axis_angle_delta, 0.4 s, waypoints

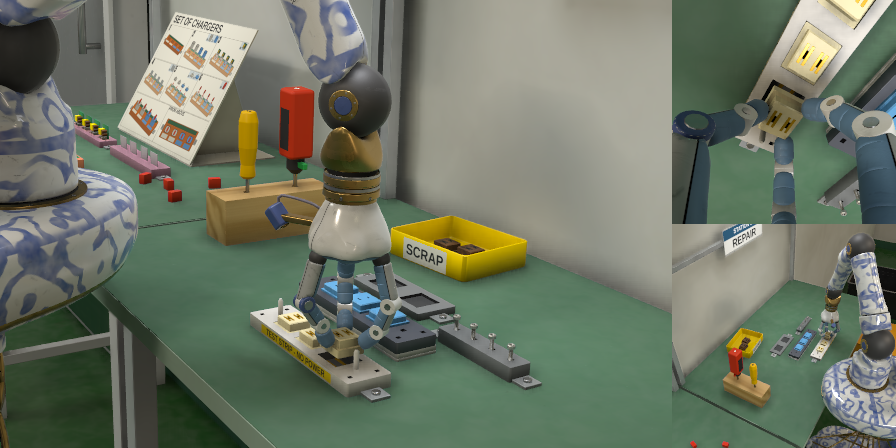R 176 -387 47, 0 1 -100, 91 -41 -1, 32, tips 0 -23 147, 22 13 147, -21 12 147. Base. Camera -674 -937 467, 80 53 -28, 56 -83 3

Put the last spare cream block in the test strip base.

position: -0.2 0.1 -0.8; rotation: 0.01 -0.02 -1.00 0.5; gripper: 1.7; thumb: 0.0 0.7 -0.3; index: -0.7 -0.4 -0.3; middle: 0.7 -0.4 -0.3
